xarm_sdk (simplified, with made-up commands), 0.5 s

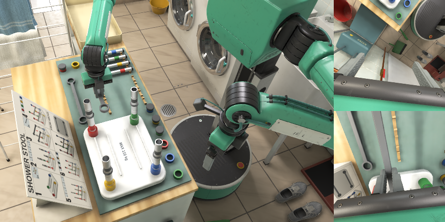R 634 -192 978, 0 0 -100, -98 19 0, 13. L 524 371 1231, 0 -1 -100, -96 -26 1, 110. Base. Camera 921 592 1906, -41 -48 -78, -82 56 8
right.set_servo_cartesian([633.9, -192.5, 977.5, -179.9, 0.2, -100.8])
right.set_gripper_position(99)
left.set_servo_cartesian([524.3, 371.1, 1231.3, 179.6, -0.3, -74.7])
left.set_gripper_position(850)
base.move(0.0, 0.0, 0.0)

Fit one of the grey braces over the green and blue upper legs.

right.set_servo_cartesian([617.4, -94.2, 1059.9, -180.0, 0.1, -100.8])
right.set_gripper_position(0)
left.set_servo_cartesian([524.5, 371.5, 1231.0, 179.6, -0.4, -74.7])
